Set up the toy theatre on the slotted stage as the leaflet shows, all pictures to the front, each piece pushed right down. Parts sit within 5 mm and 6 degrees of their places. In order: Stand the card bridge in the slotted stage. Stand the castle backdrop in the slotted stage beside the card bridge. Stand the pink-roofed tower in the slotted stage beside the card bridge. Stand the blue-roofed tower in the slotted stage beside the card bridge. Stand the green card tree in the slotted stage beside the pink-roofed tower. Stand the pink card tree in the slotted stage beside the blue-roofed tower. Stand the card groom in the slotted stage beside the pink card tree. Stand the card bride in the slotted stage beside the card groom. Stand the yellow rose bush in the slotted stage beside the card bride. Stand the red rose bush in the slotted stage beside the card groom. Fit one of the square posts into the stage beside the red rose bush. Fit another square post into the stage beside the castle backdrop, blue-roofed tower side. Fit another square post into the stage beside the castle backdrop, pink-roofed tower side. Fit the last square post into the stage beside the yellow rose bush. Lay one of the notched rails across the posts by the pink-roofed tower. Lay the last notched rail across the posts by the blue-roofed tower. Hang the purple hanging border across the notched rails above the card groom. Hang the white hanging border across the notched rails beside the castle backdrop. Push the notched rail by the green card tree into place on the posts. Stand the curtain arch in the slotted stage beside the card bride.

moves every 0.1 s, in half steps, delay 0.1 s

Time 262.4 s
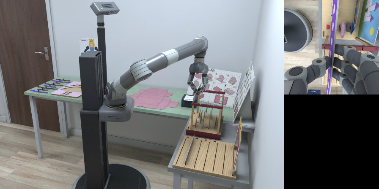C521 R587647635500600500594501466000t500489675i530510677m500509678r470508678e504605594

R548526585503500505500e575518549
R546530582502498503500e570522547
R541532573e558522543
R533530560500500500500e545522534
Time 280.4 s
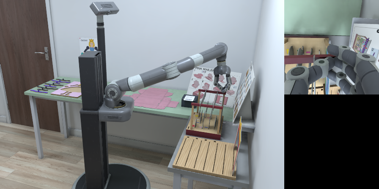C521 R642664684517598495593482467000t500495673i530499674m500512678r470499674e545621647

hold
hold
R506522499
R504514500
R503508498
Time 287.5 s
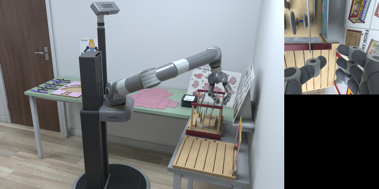C521 R618656608525597492591474467021t500477675i530521678m500521678r470521678e509617590

R516498393498500497500e495510491
R517498395498500497500e501510495
R518498392498502497500e507510500
R518498392498502497500e516510507
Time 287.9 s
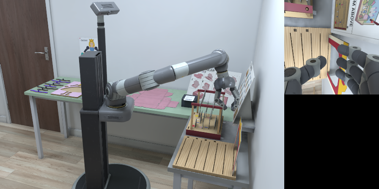C521 R622656583527596491590472468021t500477675i530521678m500521678r470521678e509619589

R515498396498500497500e523510512
R516500402e534512522
R513500420e537512527
R510504443
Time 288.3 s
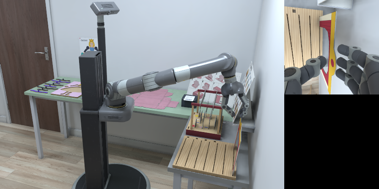C521 R625656561528595491590470468021t500477675i530521678m500521678r470521678e517621593

R507510468
R505516488
R502514496
hold
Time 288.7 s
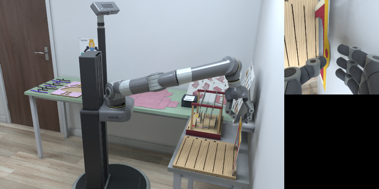C521 R626658554528595491590470468021t500477675i530521678m500521678r470521678e519623595

R500500500499500498500
hold
hold
hold
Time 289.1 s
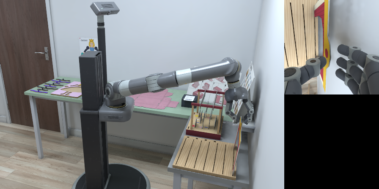C521 R626659554529595490589469468021t500477675i530521678m500521678r470521678e518623594

hold
R499500503
hold
R501498502
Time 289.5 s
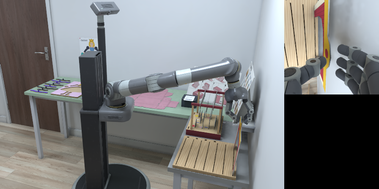C521 R626659554529595490590469468021t500477675i530521678m500521678r470521678e518623594

hold
hold
hold
R500516500t500504500i500495500m500495500r500495500
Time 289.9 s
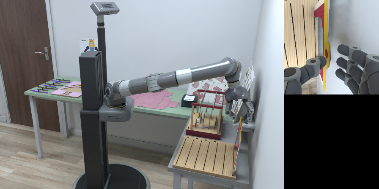C521 R627659554529595490589469468021t500477675i530521678m500521678r470521678e518623594

R500532500
R499546498t500504500m500494500r500495500
R500552500t500504500i500495500m500494500r500495500
R500546500t500504500i500495500m500494500r500495500
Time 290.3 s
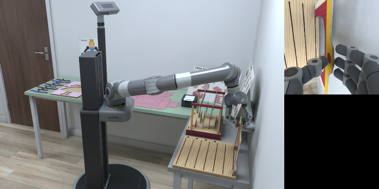C521 R627669555529595490590469468009t500482675i530514678m500514678r470514678e515627589

R500534500t500504501i500495500m500494500r500495500e494522485
R500516500t500504501i500495500m500494500r500495500
Rt500504500i500495500r500495500
Rt500501499i500500499m500498499r500499500
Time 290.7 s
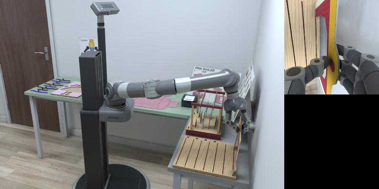C521 R627672554529595490590469468001t500485676i530510678m500509679r470509679e514630587

Rt500508496i500497498m500495497r500497498
Rt500515493i500494497m500492496r500494497
Rt500520490i500491496m500489495r500491495
Rt500518491r500492496
Rr500491496
hold
R499498498
hold
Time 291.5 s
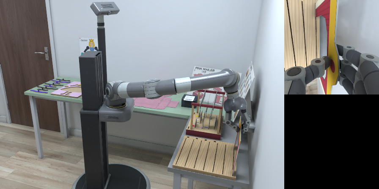C521 R627673554529595490590469468000t500487675i530509677m500508678r470508677e514630587

hold
hold
R498482501
R497466502
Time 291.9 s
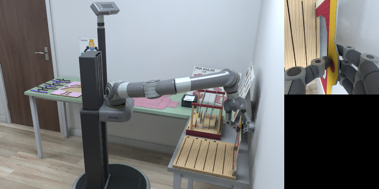C521 R626670554529595490590469468000t500487675i530509677m500508678r470508677e514629588

R488464507499500503500
R478470513500500504500
R455476522502500508500
R433480532504500511500e451478473
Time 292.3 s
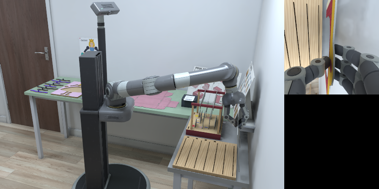C521 R619664558525596491591474468000t500487675i530508677m500508677r470507677e510624587

R420484538505500513500e442478469
R412486543505500513500e431474469
R405488544503500510500e418476467
R404490543503500505500t500518492r500493498e411482467
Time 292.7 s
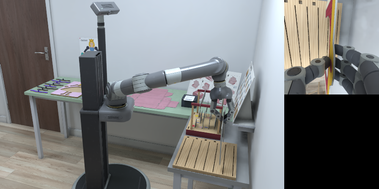C521 R601661566518598493592480467000t500487675i530508677m500508677r470507677e494619579

R403492541e407488469
R403494541502500503500e411490476
R403494544e413492482
R405494544e417494486
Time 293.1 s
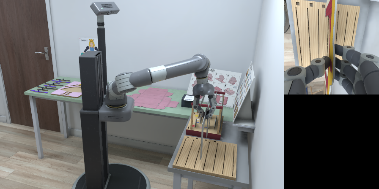C521 R580660575517598493592481467000t500487675i530508677m500508678r470508677e473617573

R409494551504500502500e425496491
R418494562e434498495
R431496576e451504496
R447496587500500500500e468504498
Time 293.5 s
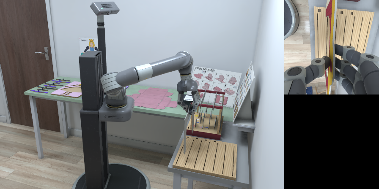C521 R562659589517598494592482467000t500487675i530508677m500508678r470508677e457617572

R468498595499500494500e487506498
R484500602498500492500e507508496
R499500605498498492500e531506498
R513500604499498491500e549502501
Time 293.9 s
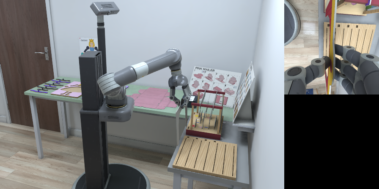C521 R558659614524597491591474468000t500487675i530508677m500508678r470508677e459618571

R519500603499500491500e561498506
R521500602498500492500t500518491i500493498r500492496e569492510
R522502603498500492500e572488516
R521502602498500489500e575490521
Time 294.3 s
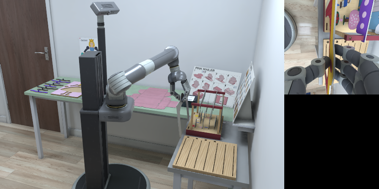C521 R563659637530595488589468468000t500487675i530509677m500508678r470507677e474616574

R517504597498500489500
R515506593498498489500
R517508588497498488500
R515512584496500486500e568488537
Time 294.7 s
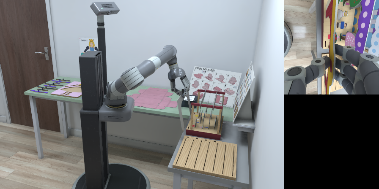C521 R566660655537592486586460469000t500487675i530509677m500508678r470507677e489612581

R513514581496500486500e567490539
R512516576496498486500e559488542
R510512559497498488500
R507506540498500492500r500494498
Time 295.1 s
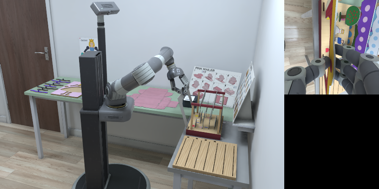C521 R570663672547587483582450471000t500487675i530509677m500508678r470507677e502608591

R504502519
hold
R499500498502498499500
hold
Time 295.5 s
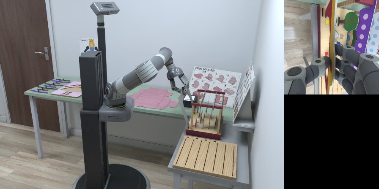C521 R570664673548586483581449471000t500487675i530508677m500508678r470508677e504608592

R498502501
R493510504500500496500
R487518505497498490500
R484522505497498488500
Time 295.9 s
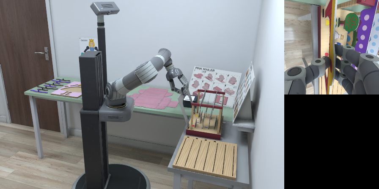C521 R568666674552583482579445472000t500487675i530508677m500508678r470508677e504608592

R483522507498498489500
R487514505
R490506503
R490504503
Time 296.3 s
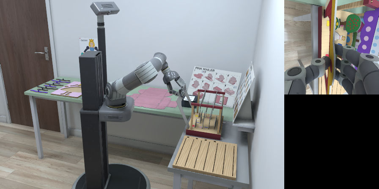C521 R565669675555581482577442473000t500487675i530508677m500508678r470508677e504608592

R492504502
R492504502
R496502500501500502500
R519494493505500513500
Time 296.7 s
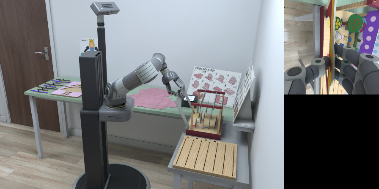C521 R564670676555582482577442473000t500487675i530508677m500508678r470508677e504608592

R545484485510500524500e508522490
R557482478511500531500e513522495
R559486479510500529500e518516503
R558494480509500527500e521512508
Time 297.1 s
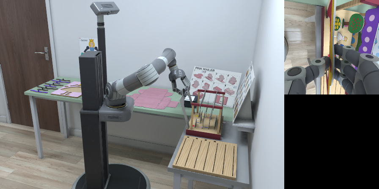C521 R576666672535593490588464469000t500487675i530508677m500508678r470508677e507612591

R553498480511500526500e523510512
R547504481509500523500e523508512
R539508487506500518500e522506513
R521510492
